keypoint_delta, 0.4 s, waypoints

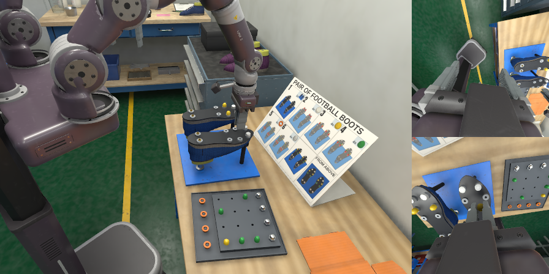R 129 508 725, 0 100 -1, 19 -1 -98, 14. L -284 333 983, 0 100 0, 99 0 -16, 94. Base. Camera 724, 2 62 79, 100 -3 0

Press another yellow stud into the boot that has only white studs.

R494518543502499489497499516 L500500500500500501500500501 B500500500
